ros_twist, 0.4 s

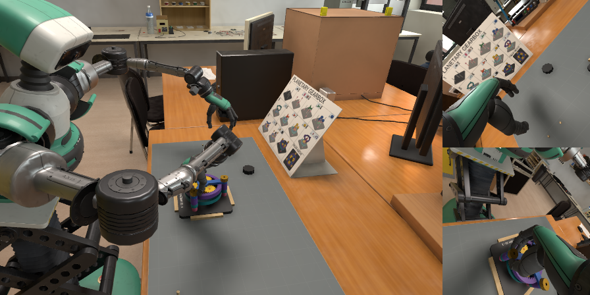R 457 -58 828, 0 0 -100, -65 76 0, 21, tips 14 29 124, 24 65 125, 7 64 125, -10 41 60, -22 41 54. L 596 297 861, 0 0 -100, -96 28 0, 67, tips 15 -6 124, 24 -88 125, 6 -87 125, -10 -40 66, -21 -39 60. Base. Camera 401 -785 1377, 16 86 -49, 98 -17 2

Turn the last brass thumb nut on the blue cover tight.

right_twist: {linear: {x: 0.000, y: 0.000, z: 0.000}, angular: {x: 0.00, y: 0.01, z: 0.52}}
right_gripper: {position: 0.020}
right_thumb: {thumb_x: 0.003, thumb_y: 0.000, thumb_z: 0.000}
right_index: {index_x: 0.000, index_y: 0.000, index_z: 0.000}
right_middle: {middle_x: 0.000, middle_y: 0.000, middle_z: 0.000}
right_ring: {ring_x: 0.001, ring_y: -0.001, ring_z: 0.007}
right_little: {little_x: 0.002, little_y: -0.003, little_z: 0.005}
left_twist: {linear: {x: 0.000, y: 0.000, z: 0.000}, angular: {x: 0.00, y: 0.00, z: 0.00}}
left_gripper: {position: 0.066}
left_thumb: {thumb_x: 0.000, thumb_y: 0.000, thumb_z: 0.000}
left_index: {index_x: 0.000, index_y: 0.000, index_z: 0.000}
left_middle: {middle_x: 0.000, middle_y: 0.000, middle_z: 0.000}
left_ring: {ring_x: 0.000, ring_y: 0.000, ring_z: 0.000}
left_little: {little_x: 0.000, little_y: 0.000, little_z: 0.000}
cmd_vel: {linear: {x: 0.000, y: 0.000}, angular: {z: 0.000}}
